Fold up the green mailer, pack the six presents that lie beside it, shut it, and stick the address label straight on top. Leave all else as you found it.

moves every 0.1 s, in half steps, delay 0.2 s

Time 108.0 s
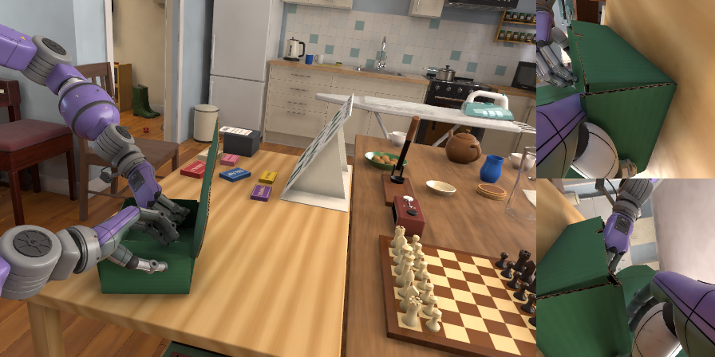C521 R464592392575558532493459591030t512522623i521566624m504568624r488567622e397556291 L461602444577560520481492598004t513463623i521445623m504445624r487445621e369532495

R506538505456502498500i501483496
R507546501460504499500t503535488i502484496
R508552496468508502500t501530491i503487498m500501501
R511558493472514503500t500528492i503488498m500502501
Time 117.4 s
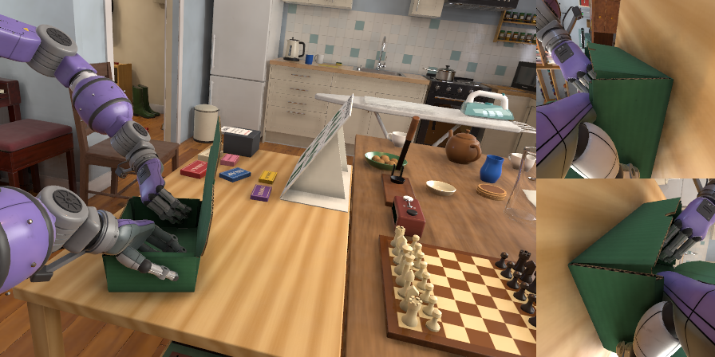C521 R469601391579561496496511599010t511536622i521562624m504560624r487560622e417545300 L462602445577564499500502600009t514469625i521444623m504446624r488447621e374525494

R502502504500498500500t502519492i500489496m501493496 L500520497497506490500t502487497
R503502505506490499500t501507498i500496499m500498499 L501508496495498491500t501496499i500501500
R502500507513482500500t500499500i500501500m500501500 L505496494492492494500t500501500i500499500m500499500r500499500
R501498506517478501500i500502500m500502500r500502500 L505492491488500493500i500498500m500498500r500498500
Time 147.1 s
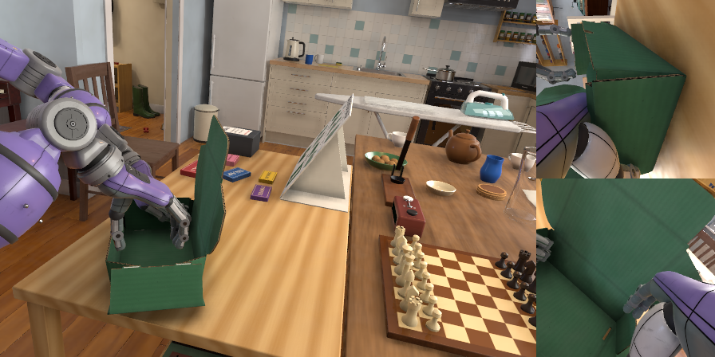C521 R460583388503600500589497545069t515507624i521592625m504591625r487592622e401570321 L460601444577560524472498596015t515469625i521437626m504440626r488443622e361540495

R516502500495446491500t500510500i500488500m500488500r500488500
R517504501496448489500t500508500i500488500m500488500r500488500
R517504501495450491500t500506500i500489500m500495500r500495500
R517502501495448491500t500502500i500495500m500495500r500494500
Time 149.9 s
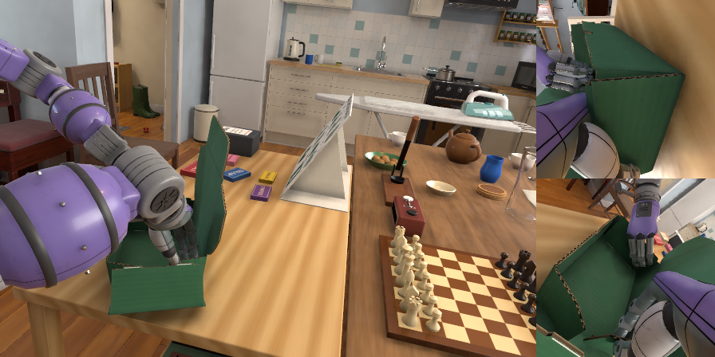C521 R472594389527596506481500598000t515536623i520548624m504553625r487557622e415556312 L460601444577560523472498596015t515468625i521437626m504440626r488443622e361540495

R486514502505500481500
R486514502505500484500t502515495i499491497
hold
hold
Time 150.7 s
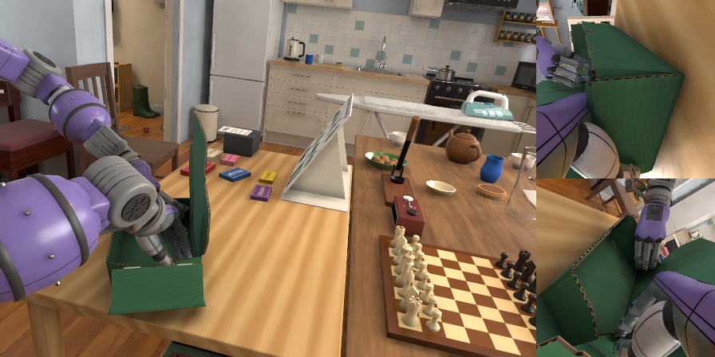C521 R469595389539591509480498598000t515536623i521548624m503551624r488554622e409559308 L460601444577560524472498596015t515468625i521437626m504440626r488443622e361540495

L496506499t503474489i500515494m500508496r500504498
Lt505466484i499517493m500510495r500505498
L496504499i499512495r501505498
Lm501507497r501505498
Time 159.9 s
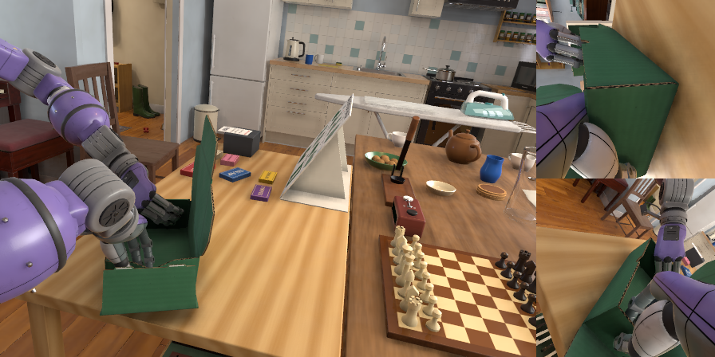C521 R454599385523597506475501597000t516541624i522552625m505552625r487551621e407558302 L457602443575562522474498597005t511466624i521447624m504446624r488446621e361540495

hold
Lt505478492i500505498r500502499
Lt506467485i499511495m501506497r500504498
Rt502526487i497485493m500495497r500496498 Lt507464483i499513494m501507497
R500504500t500509497i499495498m500498499r500499499 Lt507463482m500509496
R501502498t500499500i501500500m500501500r500501500
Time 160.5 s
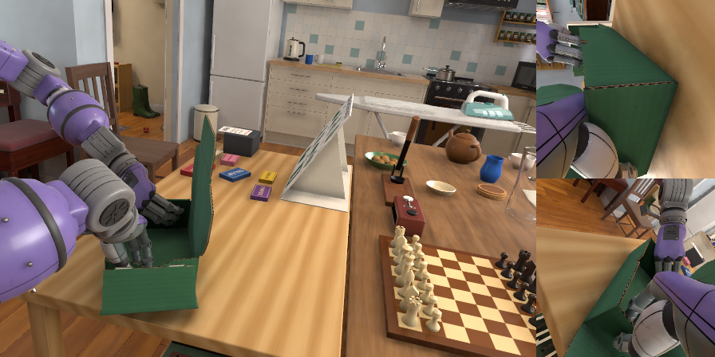C521 R454599385523597505475501597000t516541624i522552625m505552625r488551621e407558302 L457602443576561522474498597004t512466624i520447623m504446624r488446621e361541495

R501500498i502501500m500501500r500501500
R501496498t500499500i501502500m500502500r500502500 Li500513493
R506486499t500499500i501502500m500502500r500503500 Li500513494
R514476498t499495500i501506500m500506500r500508500
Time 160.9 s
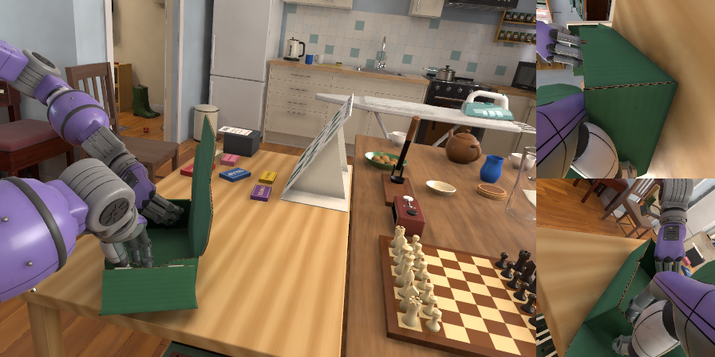C521 R453599385523597505475501597001t516538624i522554625m505553625r488552621e407558302 L457602443576561522474498597004t511466624i520447623m503447624r487446621e361540495

R535476505501504498500t499491500i500509500m500510500r500512500
R554480512501506496500i499507500m499508500
R563484517501506496500t499496500i498504500
R560488515501506496500t500502500i499499500m499499500r500499500
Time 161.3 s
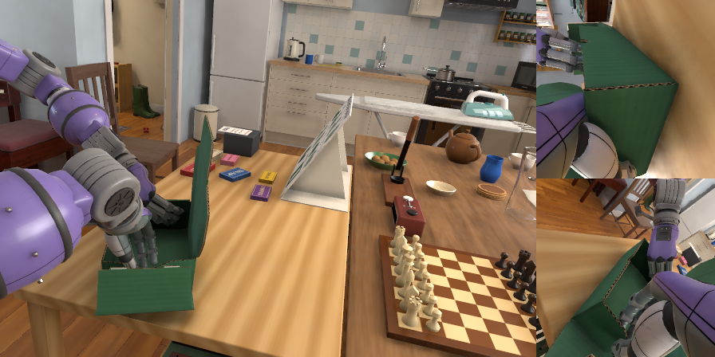C521 R457595385524597505476501597012t516533624i523560625m505560625r488560621e409556303 L457602442576561521475498597004t511465624i519447623m503446624r487446621e361540495

R539502508t500508499i499498500m500499500
R513516503t500502500i500499500r500499500 Lt507465483r501505498
R502516501t500505499i500498500m500499500r500499500
R500508500t501512496i500493498m500496499
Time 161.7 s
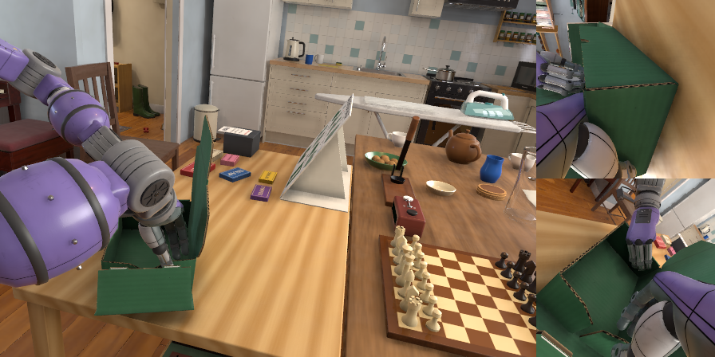C521 R469593388527596505480501598015t515532624i521563625m504563625r488563621e414555310 L457602442576561521475498597004t511465624i519447623m503446624r487446621e361540495

Rt500501500i499500500m499500500
Ri500500501m500499501r499498500
Rt499497502i500499501m500497501r499496500
Rm500496500
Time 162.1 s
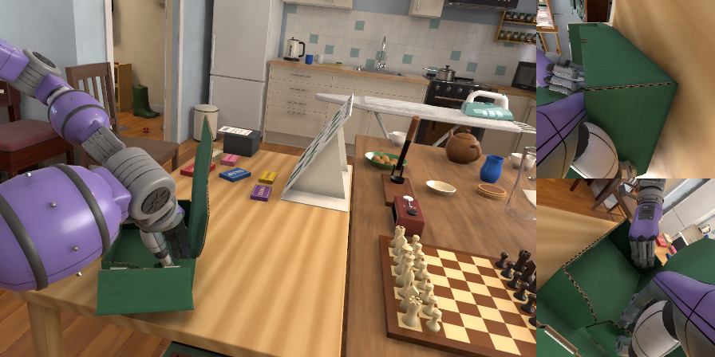C521 R469595388527596505480501598004t516540622i521558624m504560624r488562621e414556310 L457602442576561521475498597004t511465624i519447623m503446624r487446621e361540495

Rt500503501i500495500m500494500r500496500
Rt500504500i500496500m500495500r500496500 Lt506465483
Rt500504500i500495500m500495500r500496500
R500502500t500501500i500495500m500499500r500496500
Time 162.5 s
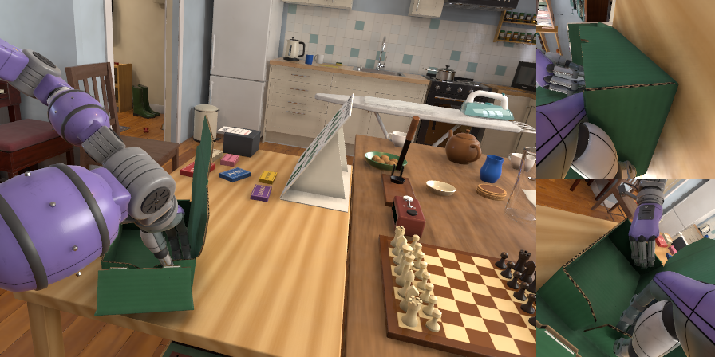C521 R469595388527596505480501598005t515537624i521557625m504557625r487558621e414556310 L457602442576561521475498597004t511465624i519447623m503446624r487446621e361540495

R497506500502500494500t501513495i499494497m501496497r500494500
R493510502503500490500t503526488i499488494m501493496
R492512501502500488500t505536480i499483490m501490494r501495498
R493510502502500491500t505533482i499481491r502493497
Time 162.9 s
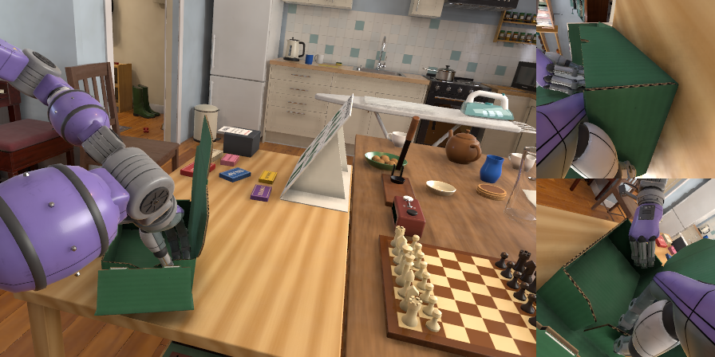C521 R468595388529596506480500598000t515539625i521553626m504554625r487554622e413556309 L457602442576561521475498597004t511465624i519447623m503446624r487446621e361540495

R494510501501500496500i499480490m500490495 Lt506465483m502510495r501504498
Rr501495498
hold
hold
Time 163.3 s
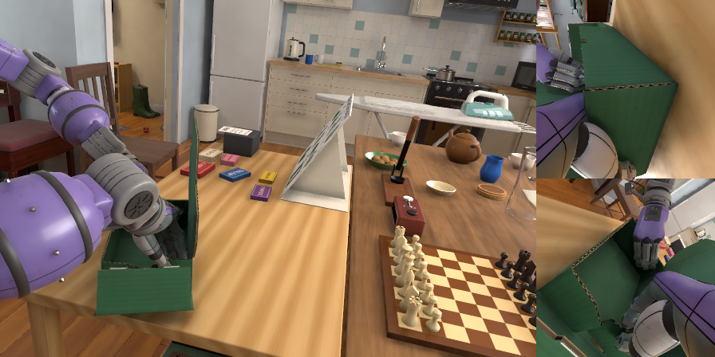C521 R467596389535593507479500598000t515542623i520554625m504553624r487551621e411558308 L457602442576561521475498597004t511465624i519447623m503446624r488446621e361540495

hold
L501512496497510495500t505467485i501513494m500509495r500504499
L499514494495516493500t504468486i501512495r500503499
L499518494499512492500t504468486i500510496m500508496
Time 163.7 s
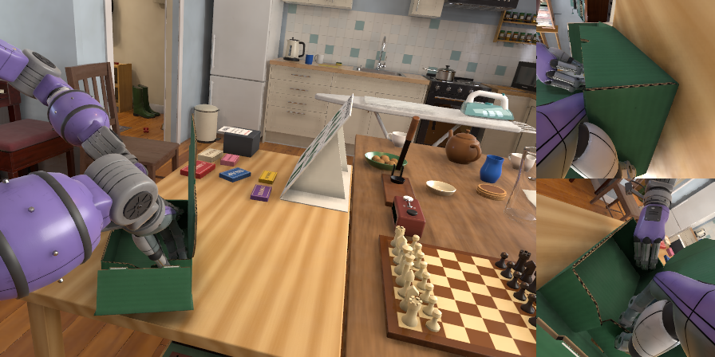C521 R467596389535593507479500598000t516542623i522554625m504553624r487551621e410558307 L458602442577561520476499597004t511465624i519447623m504446624r488446621e361540495

R503506500 L498522496502506491500t504468487i499508497m501507497
L501524496505500491500t507468486i499509496m501505498r500503499
L501526496505498491500
L500526497505500491500t507469487i499509496
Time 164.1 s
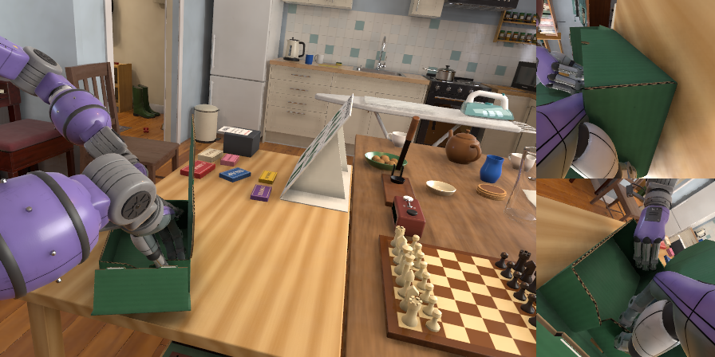C521 R467596389535593507479500598000t516542623i522554625m504552624r487550621e410558307 L458602442578561518478499598004t511467624i521448623m504447624r488447621e362539495

L501524496
Rt502532483m501492497 L501514496499504494500
L500506497497504498500
L501504496
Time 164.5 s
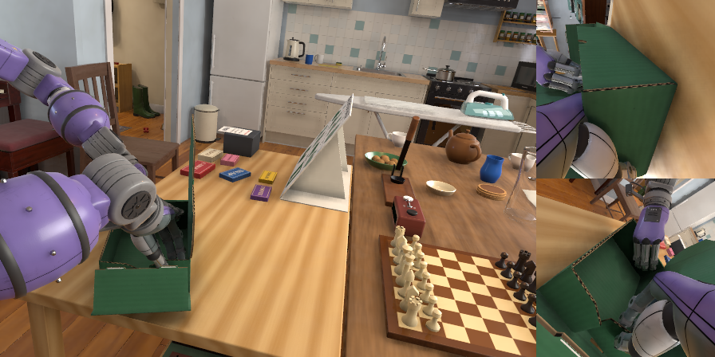C521 R467596389535593507479500598000t516542623i522554625m504552624r487550621e410558307 L458602442577561520477497597004t511466624i520448624m504447624r487447621e362540495

hold
L501506496
hold
L501506496500502497500t506472489i500508496m500505497
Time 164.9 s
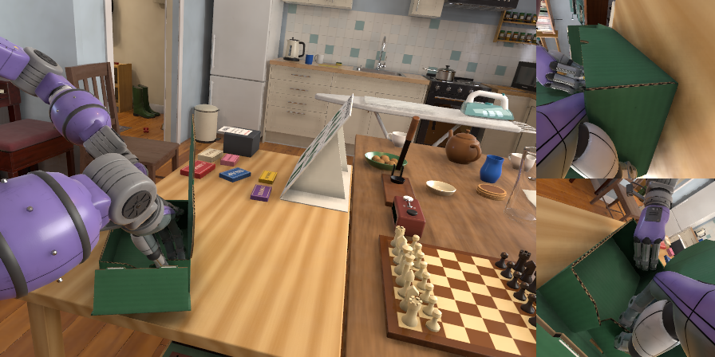C521 R467596389535593507479500598000t516542624i522554625m504552625r487550621e410558307 L458602442577561519478498597004t512466624i520447624m504447624r487447621e362539495

L501504496499502502500t505476491i500506497m500504498r501502499
L501502496499502504500t505479493i500504498m500503499
L502502494498502506500t504481494i500503499
L501500496497502508500t504483495r500501500
L502500497497502508500t504484495i499503499m500503499
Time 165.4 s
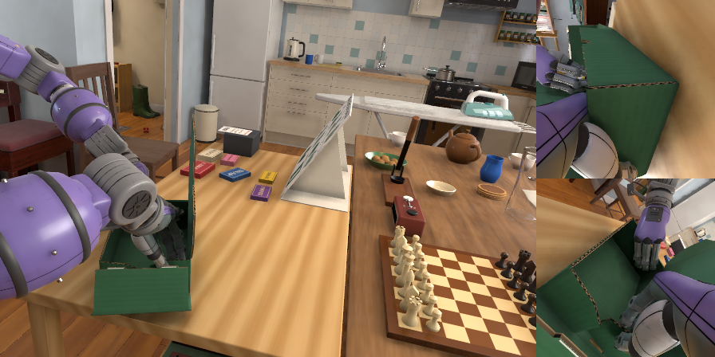C521 R467596389535593507479500598000t516542624i522554625m504552625r487550621e410558307 L458602442576562519478497597005t512466624i521447624m504446624r488446621e363537495

hold
Lt503485496i500503499m501502499
Rt502531483i497479489m501492496r501496498 Lt503486496
L501502496498502499500t503485496r500502499
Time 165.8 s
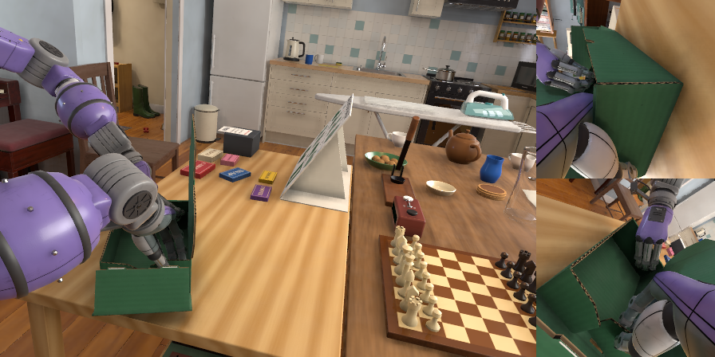C521 R467596389535593507480500598000t516542624i522554625m504552625r487550621e410558307 L458602442573566517479498598005t512466624i520446624m504446625r488446622e366533496

L501502496495508491500t503484495m500503499
L500504497490516484500
L500504500488518486500
L499508502489516491500
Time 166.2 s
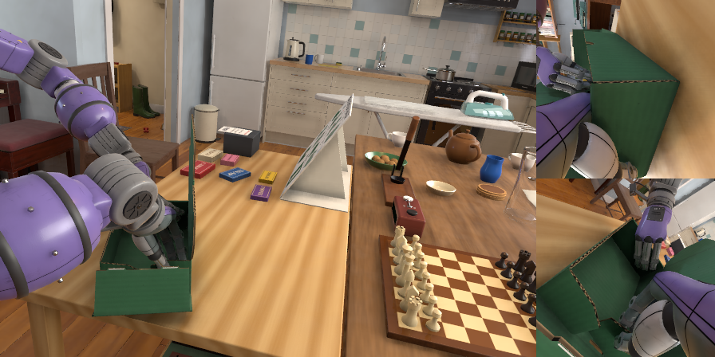C521 R467596389535593507480500598000t516542624i522554625m505552625r488549621e410558307 L458602441576563513482501598005t512466625i521446624m504446625r487446622e365534496

L499514502492514494500t501482494m500501499
L497518500498508493500r500501500
L498522499503500492500i500500499
L501526498509496492500t503481494i500501499
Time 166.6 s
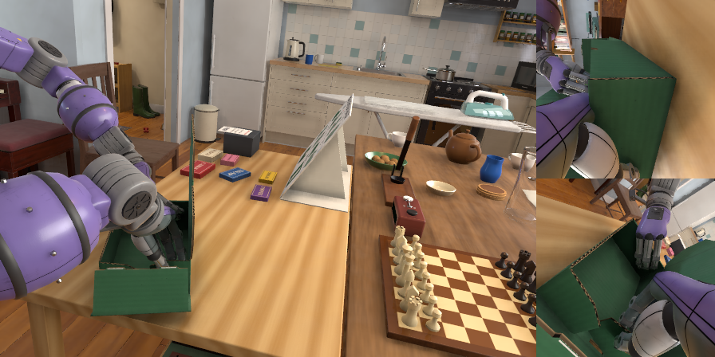C521 R467596388535593507480500598000t516542623i522554625m505552625r488549621e410558307 L458602441579561505489507599006t513469625i521448623m504448624r488447621e365533496

L501528496512492492500r500502499
L501530496513488490500
L501528496510490490500
L501526498506496492500
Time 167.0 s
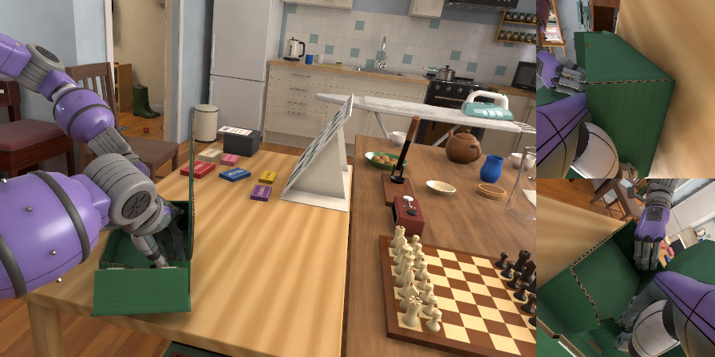C521 R467596389535593507480500598000t516542624i521554625m505552625r488549621e410558307 L458602441578561514482501598005t512467624i521447623m504446624r487447621e364537495

L501516498502500494500m500502499r501502499
L501508498500502497500
L503506500
Lr500501500
